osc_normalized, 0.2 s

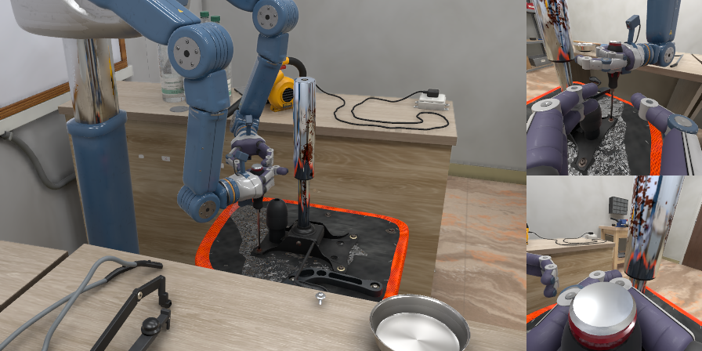R 480 -93 837, 54 84 1, 84 -54 10, 0, tips 0 1 138, 12 -32 64, -12 -32 63. L 378 -40 813, 43 -89 -14, -90 -44 0, 42, tips 0 30 145, 12 -29 147, -12 -29 147. Camera 831 -1193 1364, -31 85 -42, 94 34 -2

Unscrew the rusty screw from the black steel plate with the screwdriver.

[-0.024, 0.004, -0.006, -0.010, -0.011, 0.005, 1.00, 0.000, 0.000, 0.000, 0.000, 0.000, 0.000, 0.000, -0.019, -0.012, 0.000, 0.000, 0.000, 0.000, 0.000, 0.000, 0.32, 0.000, 0.000, 0.000, 0.000, 0.000, 0.000, 0.000, 0.000, 0.000]
